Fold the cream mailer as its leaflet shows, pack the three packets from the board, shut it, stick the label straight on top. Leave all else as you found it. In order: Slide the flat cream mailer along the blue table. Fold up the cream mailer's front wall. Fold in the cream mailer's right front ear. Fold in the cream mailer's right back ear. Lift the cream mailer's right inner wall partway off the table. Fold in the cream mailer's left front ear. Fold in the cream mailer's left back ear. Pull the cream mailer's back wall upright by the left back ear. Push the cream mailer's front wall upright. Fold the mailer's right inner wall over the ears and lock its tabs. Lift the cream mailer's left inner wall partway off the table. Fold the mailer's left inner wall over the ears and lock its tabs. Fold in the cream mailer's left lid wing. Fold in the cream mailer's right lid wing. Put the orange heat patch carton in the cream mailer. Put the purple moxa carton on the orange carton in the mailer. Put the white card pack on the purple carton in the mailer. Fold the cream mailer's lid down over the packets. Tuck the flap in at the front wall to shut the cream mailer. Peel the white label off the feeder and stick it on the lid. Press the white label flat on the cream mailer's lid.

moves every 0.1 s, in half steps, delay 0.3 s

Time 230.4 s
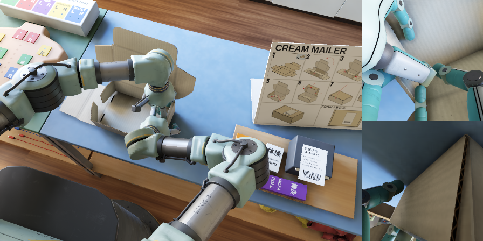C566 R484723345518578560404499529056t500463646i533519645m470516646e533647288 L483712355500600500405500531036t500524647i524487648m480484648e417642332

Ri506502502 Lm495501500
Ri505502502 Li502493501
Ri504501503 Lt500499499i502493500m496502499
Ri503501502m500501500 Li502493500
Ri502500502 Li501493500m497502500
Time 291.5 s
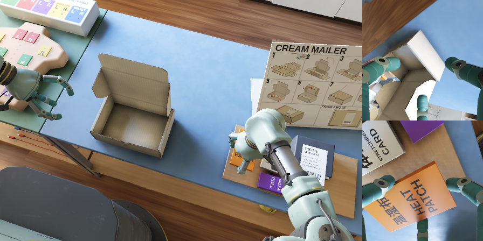C566 R549716314500600500402500480079t500448647i539522646m460523646e560638247 L408690347556582489424556533073t500545647i539478647m461478647e311630325

R488458502500502500500e502478508
R474426504500504500500e505462509
R448414501501514498500
R425428494499526498500
R404452487500536500500
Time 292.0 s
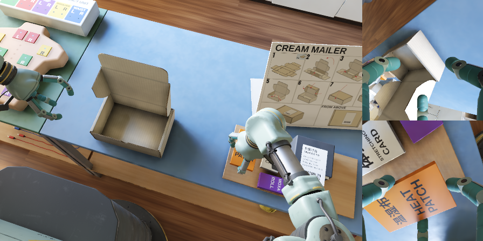C566 R549714314500600500402499481079t500448647i539522646m460523646e561635247 L408690347556582489424556533073t500545647i539478647m461478647e311630325

R391468485500544500500
R382480484500548500500
R380484482500552500500
R378486483500552500500
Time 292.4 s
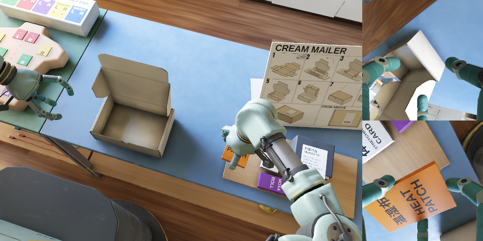C566 R537703314500600500400500494079t500448647i539522646m460523646e561631249 L407690347556582489424556533073t500545647i539478647m461478647e311630325

R377486481501552502500
R380486482501552502500
R380486484501552502500
R384488491498552501500
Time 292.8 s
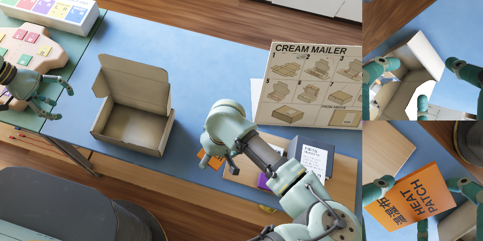C566 R521701312501600500402501517079t500448647i539522646m460523646e560630254 L408690347556582489424556533073t500545647i539478647m461478647e311630325

R389490498498554501500
R394494509498554501500
R399496518500554500500
R404498527500552500500
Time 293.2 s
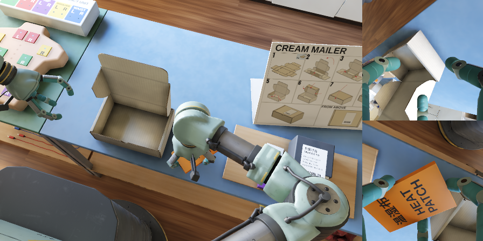C566 R500700310500600500411500547079t500448647i539522646m460523646e553628268 L407690347556582489424556533073t500545647i539478647m461478647e311630325

R408500534500552500500
R411502544501550502500
R414504553501550502500
R415506565502548501500
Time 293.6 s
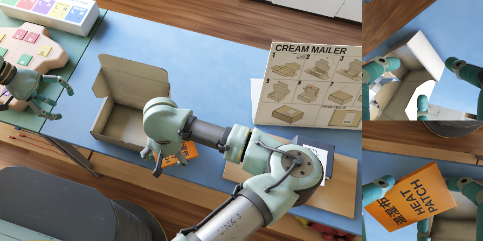C566 R487699312501600499426501567079t500448647i539522646m460523646e547627279 L407690347556582489424556533073t500545647i539478647m461478647e311630326

R417506578502546499500
R420508589502542499500
R423510597500540500500i485493497m514490497
R432522592501536502500
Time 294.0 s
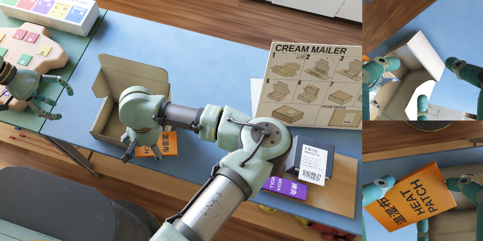C566 R473700320500600499446501584079t500448647i539522646m460523646e535626292 L407690347556582489424556533073t500545647i539478647m461478647e311630325

R441536581501530502500
R458556561502522501500e433554529
R473574542502514499500e446566516
R487588525e461576503
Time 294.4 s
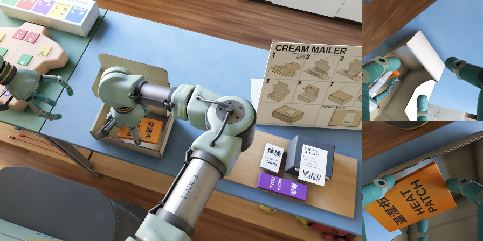C566 R461702335500600499467501594079t500448647i538523646m460523646e521627303 L407690347556582489424556533073t500545647i539478647m461478647e311630325

R493592512
R497582505
R498568501
R500542500
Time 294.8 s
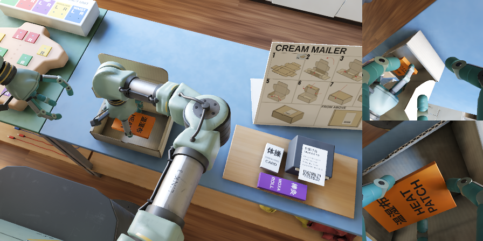C566 R455713344500600499476501597079t500448647i538523646m460523646e512635306 L407690347556582489424556533073t500545647i539478647m461478647e311630325

hold
hold
hold
R501498496
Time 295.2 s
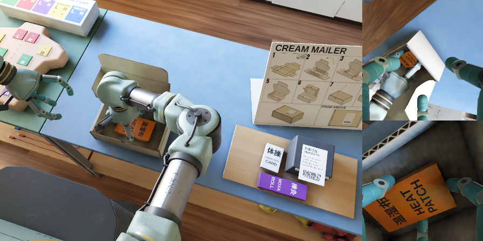C566 R454725344500600499476501597079t500448647i538523646m460523646e509644305 L407690347556582489424556533073t500545647i539478647m461478647e311630325

hold
Rt500509499i490494498m512493498
R501500498t500503500i496498500m504498500
R501502498t500499500i501500500m499500500
R501504498t500498500i502501500m498501500
Rt500497500i503502500m498501500
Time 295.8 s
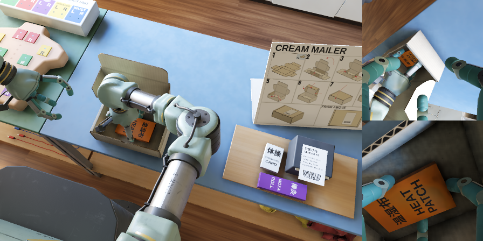C566 R454726345500600500476500597079t500448647i538523646m460523646e509645305 L407690347556582489424556533073t500545647i539478647m461478647e311630325

Rt500496500i503502500m497502500
R501494498t500496500i507504500m494503500
R501478498t500499500i507503500m495503500
R501458498t500502500m497502500
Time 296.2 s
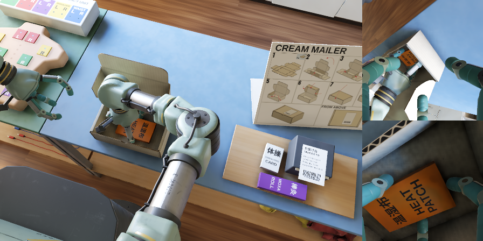C566 R454727345500600500476500597085t500445647i540524646m457524647e508646305 L407690347556582489424556533073t500545647i539478647m461478647e311630325

R501432496
R502414493
R506398486
R516396476
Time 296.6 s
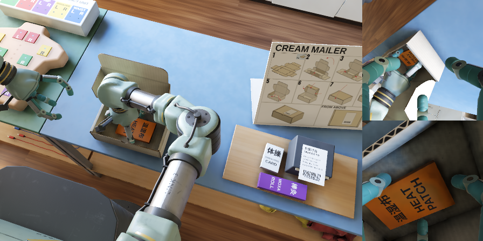C566 R455725344500600500476500597095t500443647i547527646m452527647e509644305 L407690347556582489424556533073t500545647i539478647m461478647e311630325

R532408455
R551428432
R569450410
R584466397
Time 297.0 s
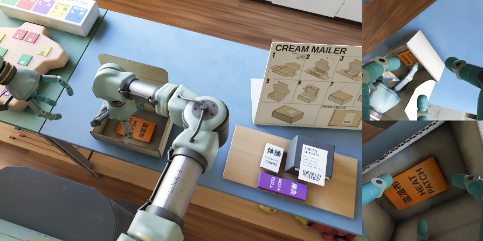C566 R455711343500600500477500597095t500444647i548527646m452527647e512634306 L407690347556582489424556533073t500545647i539478647m461478647e311630325

R597478393500498500500
R607482398500494500500e609492410
R617486410498488501500
R623486423498484501500
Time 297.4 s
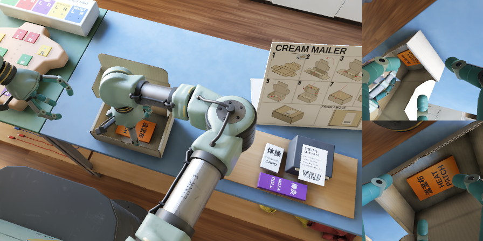C566 R466701330500600500476500597095t500444647i548527646m452527647e529625297 L407690347556582489424556533073t500545647i539478647m461478647e311630325

R633488435498480501500
R638490444500478500500
R643492448500476500500
R644492450499474498500
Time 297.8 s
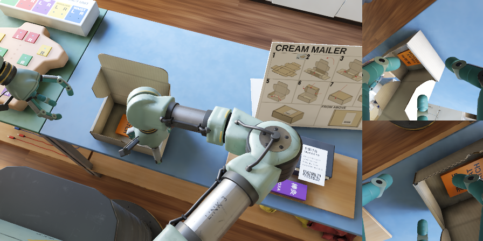C566 R484699316500600500471500596095t500444647i548527646m452527647e546624281 L407690347556582489424556533073t500545647i539478647m461478647e311630325

R644494450499474498500
R644494450499476498500
R643496448500478500500
R644498446500478500500
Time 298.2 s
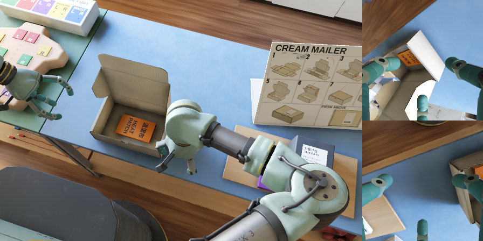C566 R503698309500600500460500592095t500444647i548527646m452527647e556624265 L407690347556582489424556533073t500545647i539478647m461478647e311630325

R642498444500478500500
R642500444499480498500
R641500442499480498500
R639500443499480498500
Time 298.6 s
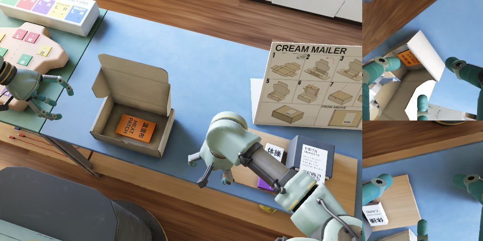C566 R525698302499600500449500586095t500444647i548527646m452527647e563624244 L407690347556582489424556533073t500545647i539478647m461478647e311630325

R638504444499480498500 L498498499
R630510448499482498500
R612528457500486500500
R591548468502490499500
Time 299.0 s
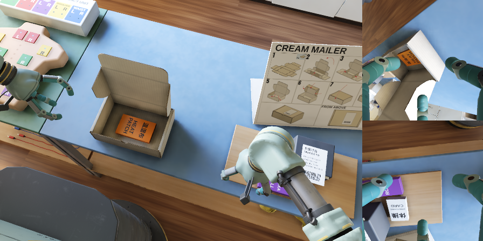C566 R548698293500600500440500580095t500444647i548527646m452527647e565623227 L408690347556582489424556533073t500545647i539478647m461478647e311630326

R565574480
R543586491501496498500
R524570497
R512540498499498498500
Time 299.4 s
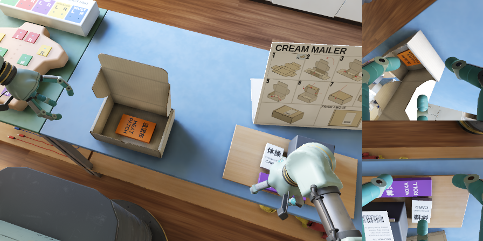C566 R566702286499600500434500575095t500444647i548527646m452527647e565623219 L407690347556582489424556533073t500545647i539478647m461478647e311630325

R504514499
hold
hold
hold
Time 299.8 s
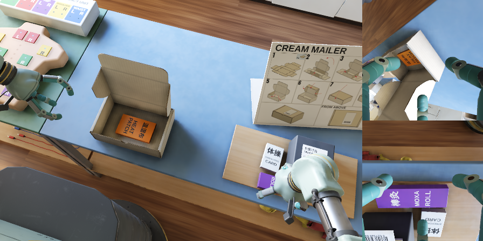C566 R572713285500600500432500574095t500444647i548527646m452527647e565626221 L407690347556582489424556533073t500545647i539478647m461478647e311630325

R511516503
R523532506
R523546508
R516546505
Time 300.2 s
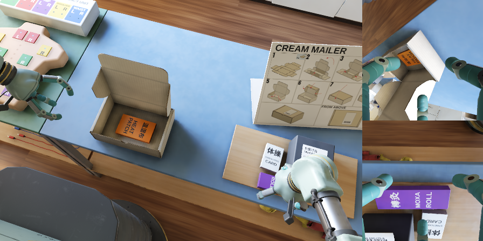C566 R573714285500600500432500573095t500444647i548527646m452527647e565627221 L407690347556582489424556533073t500545647i539478647m461478647e311630325

R507544502
R502538499
R499526498
R499514498
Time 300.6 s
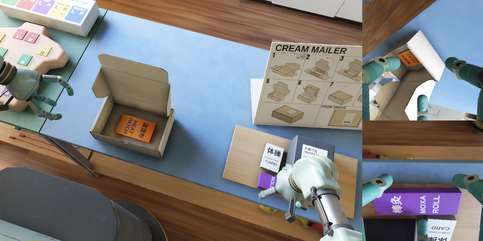C566 R576721287500600500432500573095t500444647i548527646m452527647e565629224 L407690347556582489424556533073t500545647i539478647m461478647e311630325

hold
hold
hold
hold
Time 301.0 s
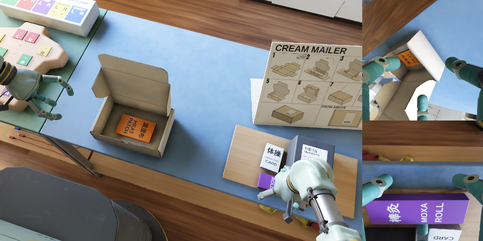C566 R576725287500600500432500573095t500444647i548527646m452528647e564631226 L407690347556582489424556533073t500545647i539478647m461478647e311630325

Rt500509500i492496500m507496500
Rt500513500i489494500m510494500
Ri489494500m510494500
Rt500511500i490494500m510494500
Rt500512500i490494500m510494500
Rt500507500i494497500m507496500
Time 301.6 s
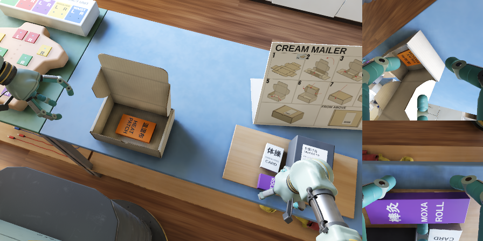C566 R576726287500600500432500573082t500451647i542524646m457525647e564631226 L407690347556582489424556533073t500545647i539478647m461478647e311630325

Rt500501499i496499499m504498499
Rt500503498i492497498m510494497
Rt500507497i488495496m515491495
hold
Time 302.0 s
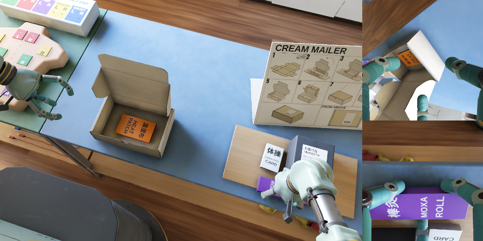C566 R576726287500600500432500573062t500463647i533518647m464521647e564631226 L407690347556582489424556533073t500545647i539478647m461478647e311630325

R497488497t500511498i487496497m517490496
R496470493m517490495
R494452487i488499498m516490496
R493440477t500507498
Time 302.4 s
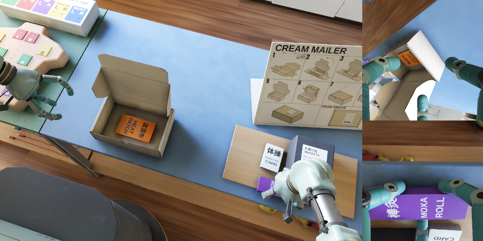C566 R576726287500600500432500573058t500464646i531515645m465520646e564631226 L407690347556582489424556533073t500545647i539478647m461478647e311630325

R492444475
R494462479i489500497
hold
Ri489501497m516489495
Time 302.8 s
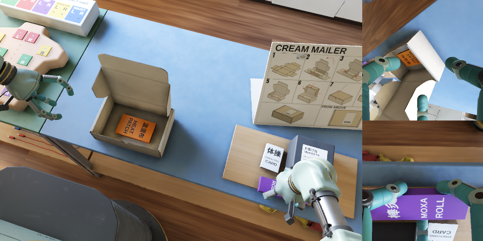C566 R575720285500600500432500573055t500466646i529514645m464520647e565629223 L407690347556582489424556533073t500545647i539478647m461478647e311630325

hold
R498496499
Rt500507498i490495497m518491495
R492476500
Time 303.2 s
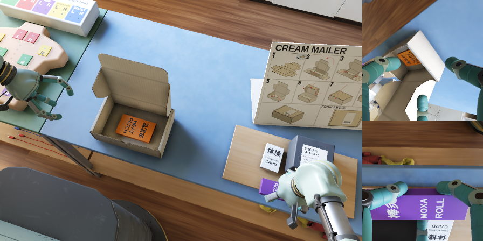C566 R575716283500600500432500573055t500466646i528515645m464520647e565627219 L407690347556582489424556533073t500545647i539478647m461478647e311630325

R482442503
R461422510
R435422520t500507498i490500497
R404440527500498500500
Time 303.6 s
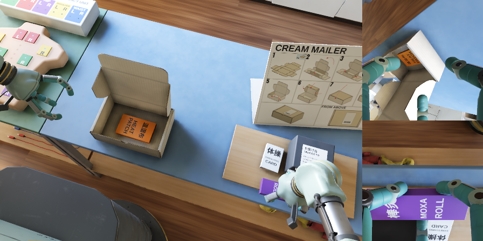C566 R575716283500600500432500573054t500467646i528513645m464520647e565627219 L407690347556582489424556533073t500545647i539478647m461478647e311630325

R381460536i490501498m516489496e503496537
R366476541e502498556
R358484543
R356488542
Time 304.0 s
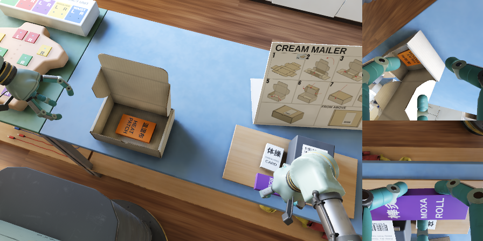C566 R567705285500600500432500573053t500467645i528512645m464520647e565624218 L407690347556582489424556533073t500545647i539478647m461478647e311630325

R354488542
R354488542
R354488542i490501497m517489495
R354488542
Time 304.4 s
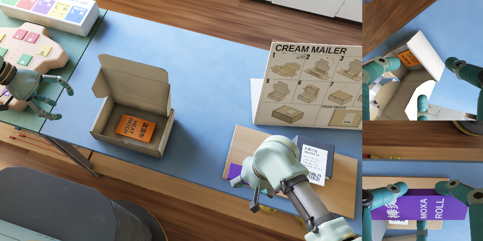C566 R546702292500600500431500573054t500467645i527513645m464520647e565624227 L407690347556582489424556533073t500545647i539478647m461478647e311630325

R354488542
R354488542
R355488544
R357492546
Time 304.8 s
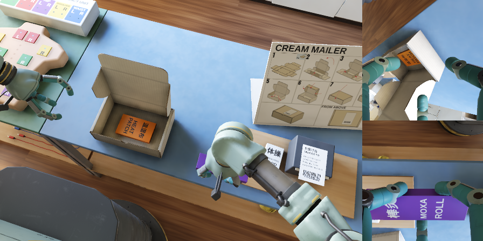C566 R523701299501600500431501573053t500467645i527513645m463520647e563626243 L407690347556582489424556533073t500545647i539478647m461478647e311630325

R358494547i490502498m517489495
R361498551
R364502556i492498497m518491495
R375504563
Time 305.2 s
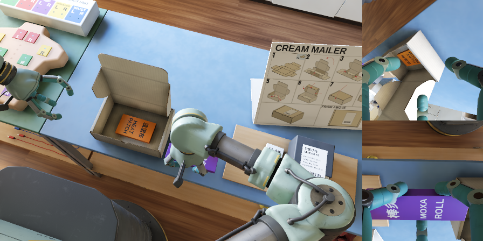C566 R501699306500600500431501573053t500467645i527513645m463520647e556627265 L407690347556582489424556533073t500545647i539478647m461478647e311630325

R386506572
R400508583
R410508590
R421514591
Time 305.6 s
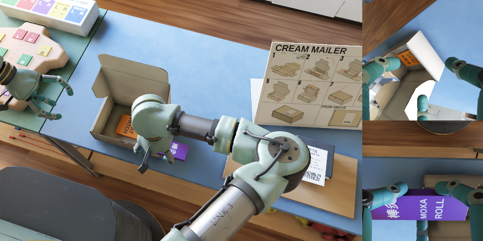C566 R480700315501600499431501573053t500467645i527512644m464520647e541627286 L407690347556582489424556533073t500545647i539478647m461478647e311630325

R431520588i490500498m516489496
R445536573
R459554556
R476568537
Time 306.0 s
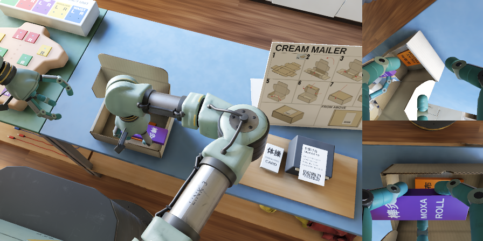C566 R465702329501600499431501573053t500467645i527512644m464520647e526628299 L407690347556582489424556533073t500545647i539478647m461478647e311630325

R488580522
R495578512
R497568505
R498550501
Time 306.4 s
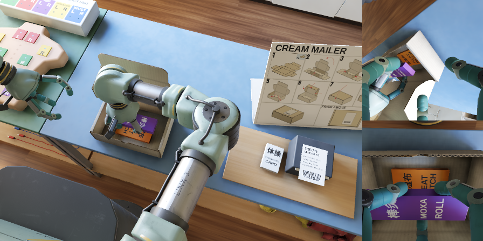C566 R457711340500600499431501573053t500467645i527512645m463520647e515637304 L407690347556582489424556533073t500545647i539478647m461478647e311630325

R499528498
hold
Ri490501498m517489495
hold
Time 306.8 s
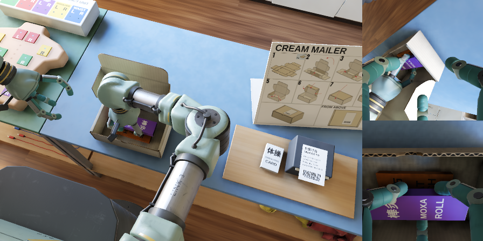C566 R456720341500600499431501573053t500467645i527512645m463520647e513643304 L407690347556582489424556533073t500545647i539478647m461478647e311630325

hold
hold
hold
R503496497
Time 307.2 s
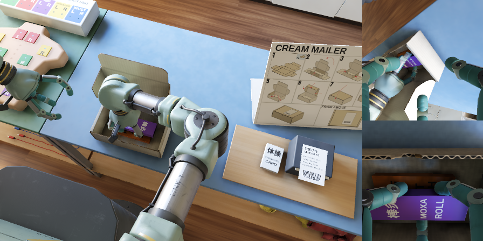C566 R456722341500600500431500573053t500467645i527513645m463520647e512644304 L407690347556582489424556533073t500545647i539478647m461478647e311630325

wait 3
R501498498
hold
hold
R501500498t500503499i495500499m509494498
R501502498t500499500i499500500m501500500
R501504498t500498500i501501500m499501500
Rt500497500i503502500m498501500
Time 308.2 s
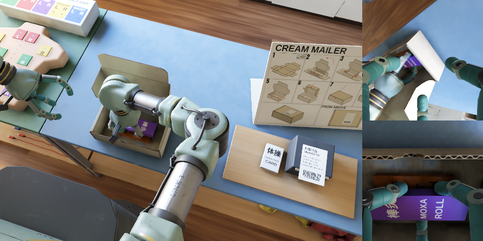C566 R456722341500600500431500573053t500467645i527513645m463520647e513644303 L407690347556582489424556533073t500545647i539478647m461478647e311630325

Rt500496500i504503500m498501500
R501494498t500491501i511507501m494504500
R501480498t500490501i511508501m494504500
R501462498i509507501m497503500
